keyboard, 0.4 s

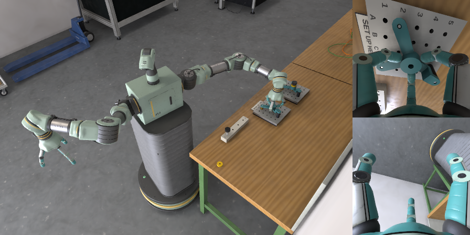R -620 913 677, 0 100 0, 84 0 54, 142, tips 0 -82 147, 71 41 147, -71 41 147. L 548 1209 1209, 2 100 0, 100 -2 -6, 42, tips 0 29 133, 25 -14 132, -25 -14 133. Base. Camera 1264, -6 72 69, 100 8 0

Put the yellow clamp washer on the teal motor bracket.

L> a23 r26 s23 z10 thumb 0 2 1 index 2 -1 1 middle -1 -1 1
